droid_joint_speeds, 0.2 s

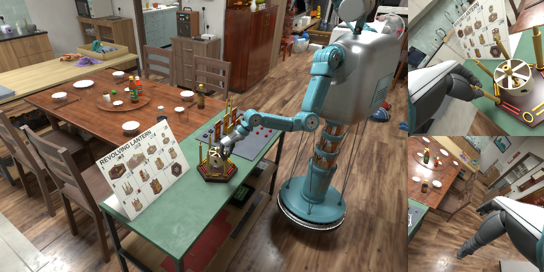R joints 121 21 -60 83 77 -115 57, 460 -109 691, 0 0 -100, 100 0 0, 96, tips 15 -12 123, 21 106 124, 4 106 125. L joints -12 25 68 90 15 -68 15, 152 744 162, 2 4 -100, -26 -97 -5, 5, tips 15 -40 125, 21 -60 126, 4 -60 126. Torso joints 403. Base. Camera -550 1433 927, 65 -51 -55, -62 -79 0

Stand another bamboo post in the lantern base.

[0.00, 0.00, 0.00, 0.00, 0.00, 0.00, 0.00, 0.00, 0.000, 0.000, 0.000, 0.000, 0.000, 0.000, 0.000, 0.000, 0.000, 0.00, 0.00, 0.00, 0.02, 0.00, -0.01, 0.00, 0.96, 0.004, 0.043, 0.014, 0.002, -0.013, 0.005, -0.004, -0.017, 0.006, 0.000, 0.000, 0.000, 0.00]
